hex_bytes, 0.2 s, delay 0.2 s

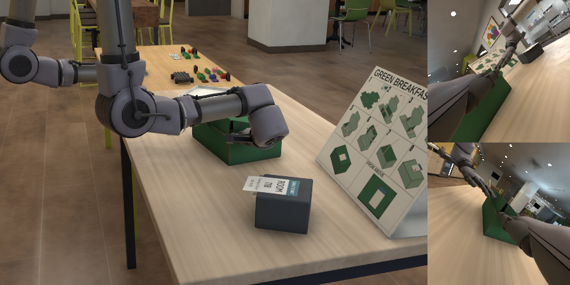R 92 507 1191, -7 95 29, -2 -29 96, 31, tips 55 104 74, 30 144 96, 5 156 99, -20 145 98, -44 120 88. L -85 502 1353, 44 88 -17, -82 47 32, 29, tips 56 -104 74, 30 -143 97, 5 -153 102, -20 -145 98, -44 -122 85. Base. Camera 1345, 0 35 94, 100 -1 0

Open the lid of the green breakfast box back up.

800800800800800800B858008008008008008008007F68188008008008008008007DC7FA80A800800800B2D800800800800800800800800800800800800800800800800800800
